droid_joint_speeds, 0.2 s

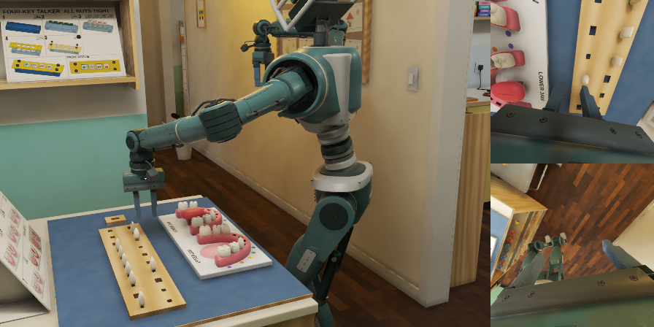R joints -5 116 23 119 -60 92 -144, 335 -345 1165, 0 0 -100, 0 -100 0, 110. L joints 58 74 -75 96 -99 75 -32, 418 430 879, 0 -2 -100, 81 59 -1, 32. Torso joints 441. Base. Camera -327 1579 1371, 35 -90 -26, -93 -36 -2

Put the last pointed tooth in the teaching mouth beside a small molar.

[0.00, 0.00, 0.00, 0.00, 0.00, 0.00, 0.00, 0.00, -0.04, -0.26, 0.01, -0.59, -0.02, -0.08, 0.11, 0.71, 0.000, 0.000, 0.000, 0.00]
